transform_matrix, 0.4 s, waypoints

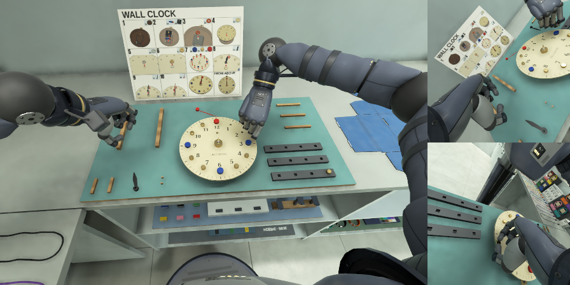R 478 -185 61, -1 0 -100, -87 50 0, 2, tips 18 34 106, 18 57 108, 6 45 63, -10 42 56, -22 42 51. L 455 168 139, 0 0 -100, -88 48 0, 11, tips 17 -29 107, 18 -65 108, 7 -44 74, -10 -41 66, -21 -39 60. Camera 124 -9 518, 59 -8 -80, -13 -99 0
right matrix: -0.500 -0.866 -0.006 0.478 -0.866 0.500 -0.005 -0.185 0.007 0.003 -1.000 0.061; gripper: 0.002; thumb: 0.018 0.034 0.106; index: 0.018 0.057 0.108; middle: 0.006 0.045 0.063; ring: -0.010 0.042 0.056; little: -0.022 0.042 0.051
left matrix: -0.480 -0.877 -0.002 0.455 -0.877 0.480 0.000 0.168 0.001 0.001 -1.000 0.139; gripper: 0.011; thumb: 0.017 -0.029 0.107; index: 0.018 -0.065 0.108; middle: 0.007 -0.044 0.074; ring: -0.010 -0.041 0.066; little: -0.021 -0.039 0.060

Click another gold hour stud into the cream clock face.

right matrix: -0.501 -0.866 0.001 0.497 -0.866 0.501 -0.001 -0.147 0.000 -0.001 -1.000 0.058; gripper: 0.000; thumb: 0.019 0.044 0.101; index: 0.021 0.047 0.102; little: -0.022 0.042 0.050
left matrix: -0.480 -0.877 -0.002 0.455 -0.877 0.480 -0.001 0.167 0.001 0.001 -1.000 0.139; thumb: 0.018 -0.029 0.107; ring: -0.010 -0.040 0.066
